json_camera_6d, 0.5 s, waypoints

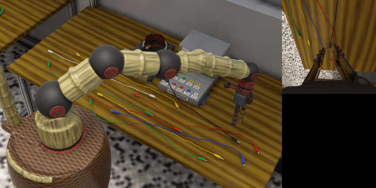R 434 120 1785, -4 77 64, 57 -51 65, 28. Base. Camera 1511, 1 -68 -73
{"arm": {"position": [0.434, 0.120, 1.785], "rotation": [-0.822, -0.393, 0.413, 0.568, -0.510, 0.646], "gripper": 0.028}, "base": [0.000, 0.000, 0.000]}

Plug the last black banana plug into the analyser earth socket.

{"arm": {"position": [0.445, 0.175, 1.838], "rotation": [-0.715, -0.517, 0.471, 0.699, -0.512, 0.499], "gripper": 0.028}, "base": [0.000, 0.000, 0.000]}
